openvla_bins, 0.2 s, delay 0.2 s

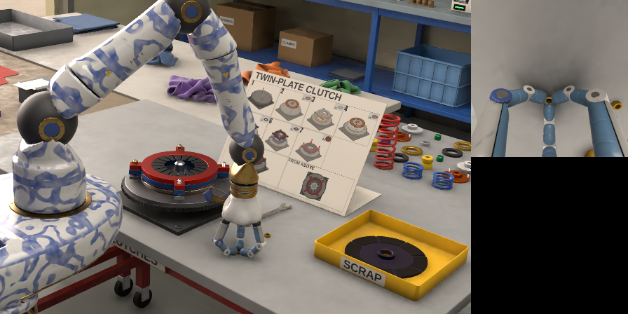R 8 216 1670, -6 93 37, 89 -12 44, 9, tips 0 -13 131, 11 6 131, -11 6 131. Base. Camera 822, 6 -93 -37

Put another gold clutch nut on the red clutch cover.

128 122 126 128 128 128 0 128 128 128 128 128 128 129 128 128 128 128 128
